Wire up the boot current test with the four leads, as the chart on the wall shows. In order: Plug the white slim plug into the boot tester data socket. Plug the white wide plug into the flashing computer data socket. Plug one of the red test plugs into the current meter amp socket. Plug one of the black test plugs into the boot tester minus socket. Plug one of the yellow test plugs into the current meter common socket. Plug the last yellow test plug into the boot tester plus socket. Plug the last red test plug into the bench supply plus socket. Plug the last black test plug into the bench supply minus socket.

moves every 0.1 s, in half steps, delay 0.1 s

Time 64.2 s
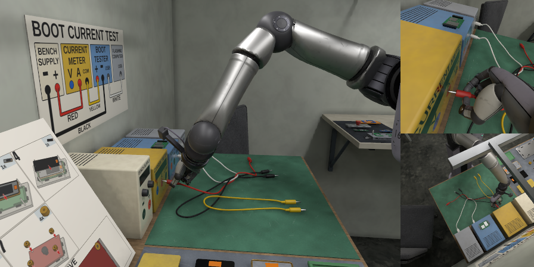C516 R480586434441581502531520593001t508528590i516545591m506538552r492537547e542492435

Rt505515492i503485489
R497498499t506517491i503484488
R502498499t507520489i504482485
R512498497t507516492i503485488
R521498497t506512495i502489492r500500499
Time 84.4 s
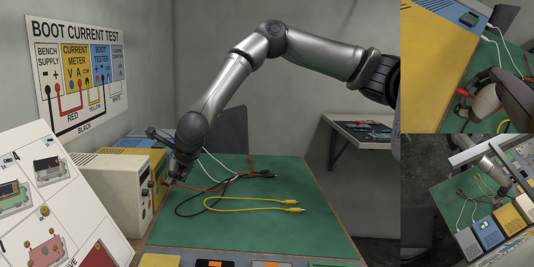C516 R478586434457590492523520595013t515521591i514556592m506537555r491536548e541495444

Ri500500499m500500505r501499505
R504496500
R512484503m500499503r500499504
R527472509498506501500
R550464521494522501500
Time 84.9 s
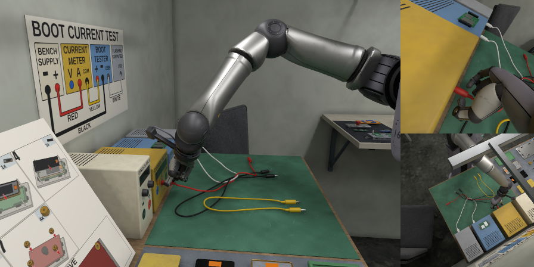C516 R479585434457590492523520595014t515521590i514558591m506537561r492534554e542495444

R571464532487540502500
R579470540483558502500
R580478542482570500500m499500501
R575484542483574497500
R570488540485576496500
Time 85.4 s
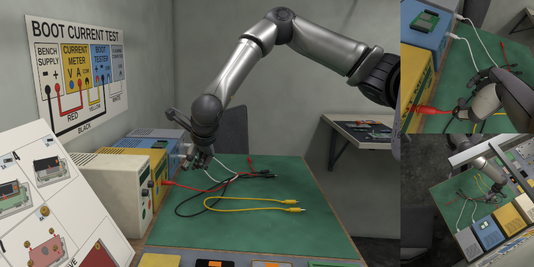C516 R493578441454589498551529581014t515521590i514558591m505537562r492534555e549487454

R566492537488578497500
R563496534489578496500
R558496534490578494500
R557498535491576491500
R554498534493576490500
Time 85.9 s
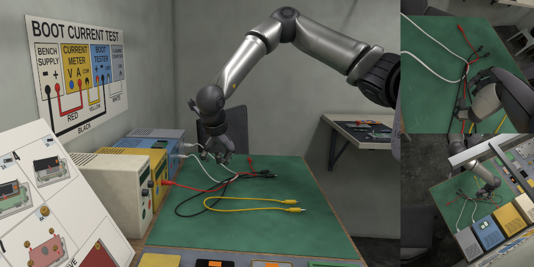C516 R509577451462591516590533529014t515521590i514558591m505536563r492534555e556486466

R552500535495576489500
R550500534497576488500
R550502534496576487500
R550504534497574484500
R550506534498574481500
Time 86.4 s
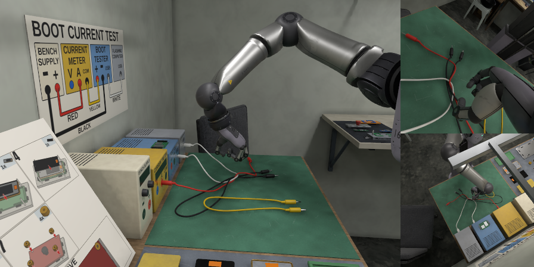C516 R521577460484594529593525472014t515521590i514558591m505536563r492534555e561489475

R550508536498574477500
R550508536500574476500
R550510536499572474500
R551512538500572473500
R550518540501572471500
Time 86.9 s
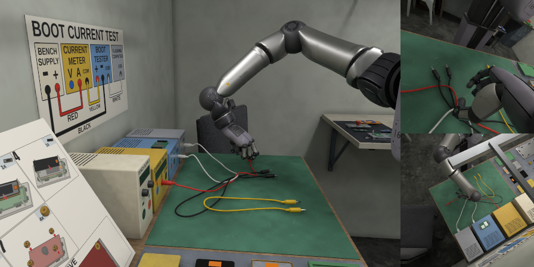C516 R533579468518594527565509425014t515521590i514558591m505536563r492534555e567495483

R549524538501566469500e531544536
R545532534499554474500
R537536527499538480500
R523526516
hold
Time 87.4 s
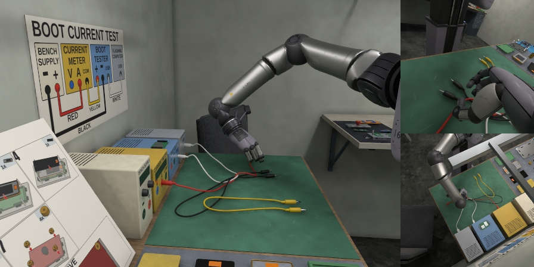C516 R543585475544589514530500405014t515521590i514558591m505536563r492534555e572502489

hold
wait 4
R499498498
hold
R499500498500502500500
hold
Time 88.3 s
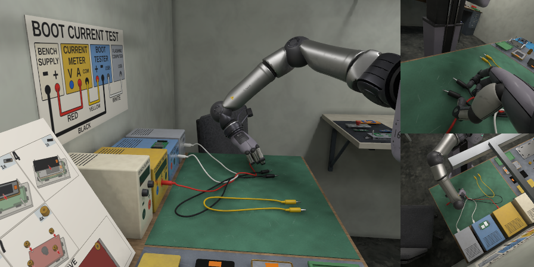C516 R544586476546588513527500404014t515521590i514558591m505536563r492534555e572503489

hold
R501498497t500501500
R503500496500498500500t500502500i500498500
R505504497500494500500t500510497i501491497m501500498r500500498
R507508497500492500500t500503499i500497499m501500500r500501500
R507510497500492500500t501511496i502490496m500500498r500500499
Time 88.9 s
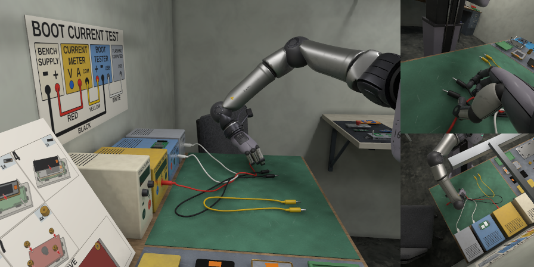C516 R544587476546588513528500404006t514526589i515553590m505536562r492534554e571504489

R509512496500492500500t500498501i500500501m500500501r500500501
R509510496500492500500t500497502i499503502
R509510496500492500500
R507510497500492500500
R508510498500492500500
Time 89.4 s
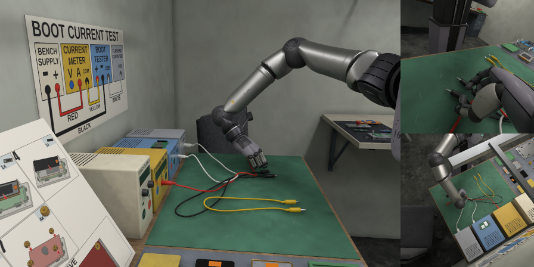C516 R546590476545588516534500406007t515525590i515554591m505536562r492534555e570504488

R507510497501492502500
R507510497501494502500
R505512497500496500500
R504512498
R502512499
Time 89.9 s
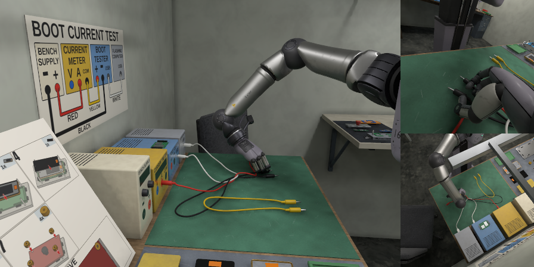C516 R547593476544588518539500408008t515525590i515555591m506536562r492534555e569505488

R501512497
R501512497
R499512498
R499496498
Ri500501501
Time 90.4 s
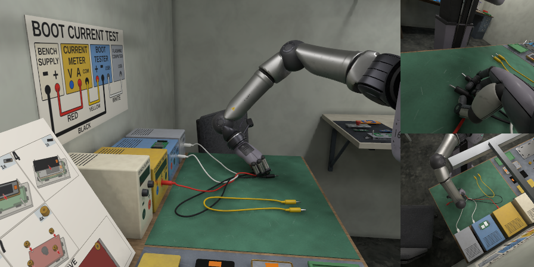C516 R547595475544588518539499408008t515525590i515553591m506536562r492534555e568506487

R501490497
hold
hold
hold
R500502500
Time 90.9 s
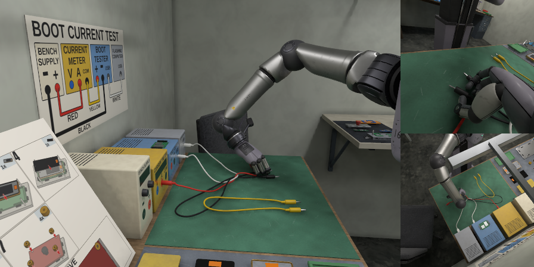C516 R547594475544588518539500408008t515525590i515554592m506536562r492534555e569506487

R500506500500498500500
R501508497
R501508497
hold
hold
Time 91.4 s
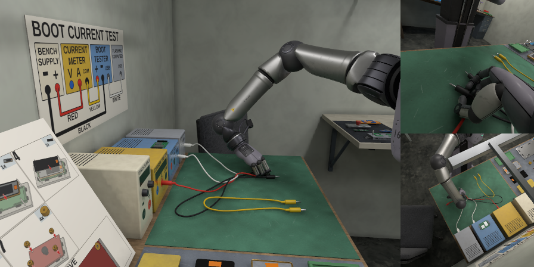C516 R547596476544588518540499408008t515525590i515554592m506536562r492534555e568507487

hold
Rt500505500i500495500
hold
Ri501495500
Ri501495500
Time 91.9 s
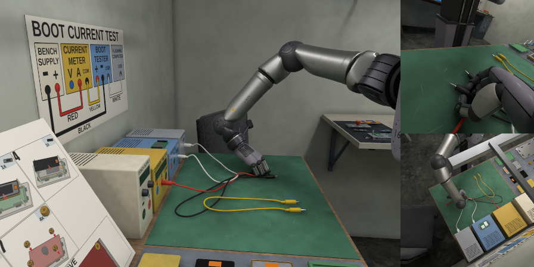C516 R547596476544588518540499408003t515528590i515550592m506536562r492534555e568507487

Rt500501498i501496498
Rt501510494i502488493m500500498r500500498
Rt502518489i504482487m500500497
Rt503520488i504482486r500500497
Rt502520488i503482487m500500497
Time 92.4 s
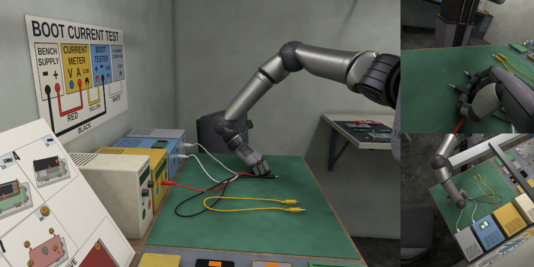C516 R547596475544588518540499408000t515529590i516547591m506536560r492534554e568507487

Rm500500497r500500498
R500490500r500500498
R497476499t503520488i504481487m500500497r500500498
R495460498504490503500t503519489i504482488r500500498
R491448495504472509500t502514492i503486491m500500497r500500498
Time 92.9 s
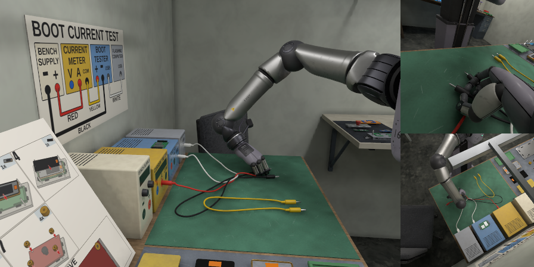C516 R547594476544588519540500408000t515529590i516547591m506537556r491534551e569505487

R487442495507452514500t501511495i502489494r500501498
R481446493507438519500t502513493i503488492m500501498r500501498
R475452494506434522500t501512494i502488493r500501498
R471458494504432522500t501510495i502490495m500501499r500501498
R466464494504430522500
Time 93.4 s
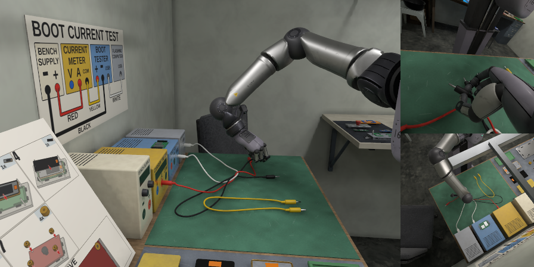C516 R543583475524591534569509428001t515529590i516547592m506537553r491535548e570496485

R462468496503430521500
R460472495502430519500
R458476496504430518500
R455482495503428516500
R451486495504428513500
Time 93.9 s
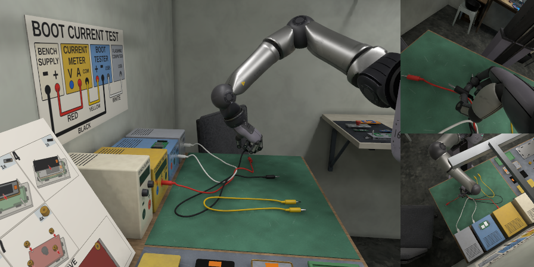C516 R532576475485591539594525479001t515529590i515547592m506538553r491536547e570488481

R451488495507428510500
R449492496509428509500
R449496496510428506500
R447498496511428504500
R445500497512428501500
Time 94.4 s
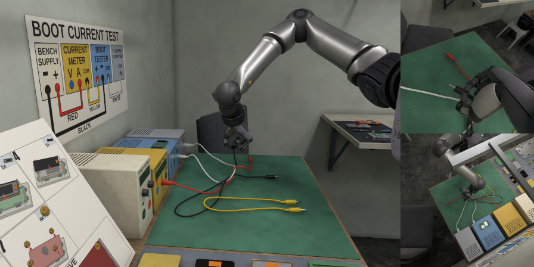C516 R521574474461587529591531529001t514529590i516547592m506538553r491536547e568485478

R444504498515430499500
R442508499519430498500
R439512498520430495500t502512494i502488493
R439516498523430491500t502515492i503487491
R437520499524432491500t503517490i503485489
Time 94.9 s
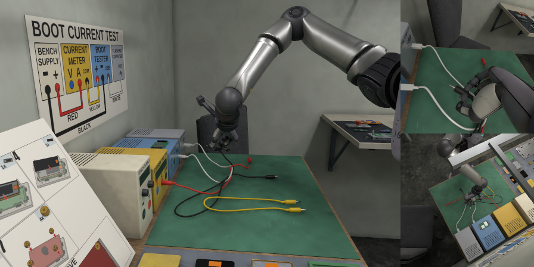C516 R506576473450585513557522579001t514529590i516547592m506538553r491536547e562485472

R436526500526436490500t503518489i503483488
R436532500528440489500t503520487i504482486
R442534499523454491500t504521486i505481485
R455532499513474496500
R473522500
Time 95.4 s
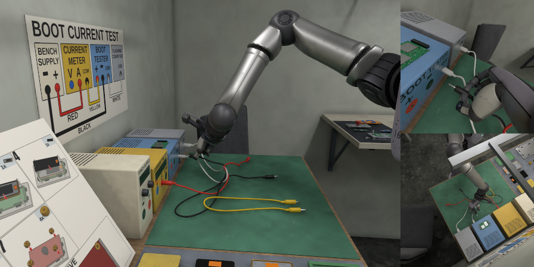C516 R492583473453588507518501598001t515529590i515547592m506538553r491536547e553490465

R487512500t502520488i504482487
Rt501516492i503485491m500500499
Rt501511495i502489494r500501499
hold
hold
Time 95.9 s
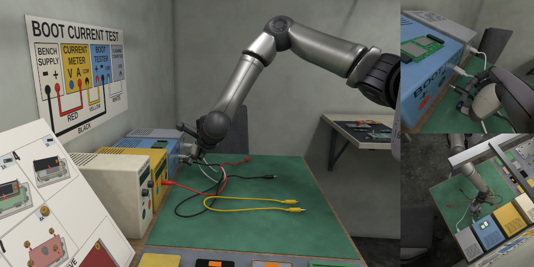C516 R489586473453588507516500599001t514529591i516547592m506538552r491536547e551491464

Rm500500501r500500501
hold
R502498499
hold
hold
R500498500501508493500
